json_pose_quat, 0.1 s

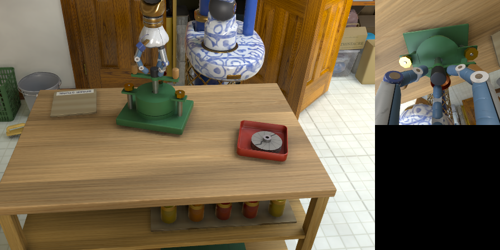R 478 -284 187, 0 1 -100, -82 -57 0, 41, tips 0 -28 147, 25 14 146, -25 14 147. Base. Camera 1572 -287 761, -80 8 -59, 9 100 2
{"arm": {"position": [0.478, -0.284, 0.187], "rotation": [0.003, -0.885, 0.466, 0.003], "gripper": 0.041, "thumb": [0.000, -0.028, 0.147], "index": [0.025, 0.014, 0.146], "middle": [-0.025, 0.014, 0.147]}, "base": [0.000, 0.000, 0.000]}

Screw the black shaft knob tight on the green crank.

{"arm": {"position": [0.478, -0.284, 0.186], "rotation": [0.000, -0.974, 0.226, 0.000], "index": [0.024, 0.014, 0.146], "middle": [-0.025, 0.015, 0.147]}}
